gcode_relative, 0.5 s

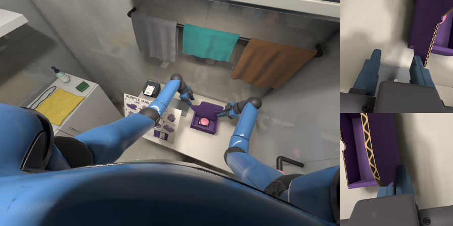R 535 -268 122, 8 49 -87, 99 -16 0, 6. L 607 -69 127, -8 -54 -84, -99 15 0, 45. Base. Camera 95 10 876, 47 7 -88, 15 -99 0

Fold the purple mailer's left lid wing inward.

T1 G91 G1 X0.0 Y0.0 Z0.0 A0.0 B0.0 C0.0 S0.4
T2 G91 G1 X-46.6 Y-22.5 Z-4.1
